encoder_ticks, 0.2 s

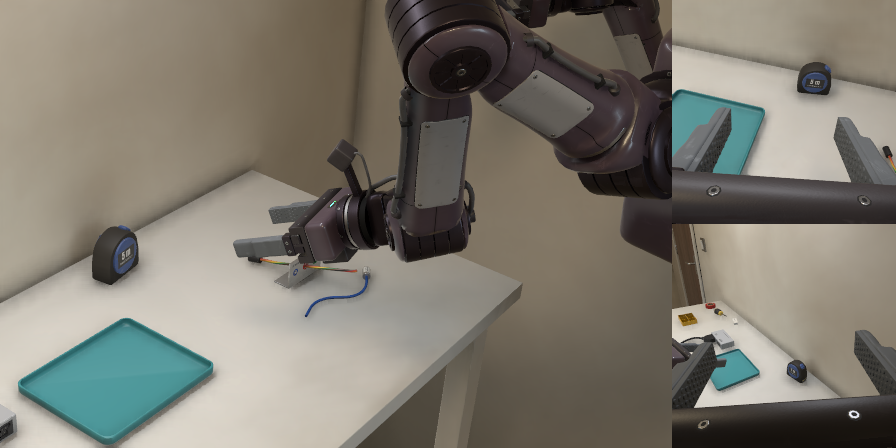R joints 32 12 -8 127 -71 -21 -117, 471 41 401, 45 89 -7, 89 -44 12, 110. L joints -19 128 -38 142 44 -57 -78, 446 392 189, 86 32 -39, 34 -94 0, 82. Torso joints 761. Camera -403 1206 890, 58 -64 -50, -71 -70 7
2416,2187,1958,3496,1244,1806,713,110,1826,3499,1621,3668,2549,1396,1162,82,761

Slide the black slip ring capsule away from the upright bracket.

2415,2186,1956,3498,1244,1804,713,110,1894,3424,1717,3658,2216,1378,1341,72,762
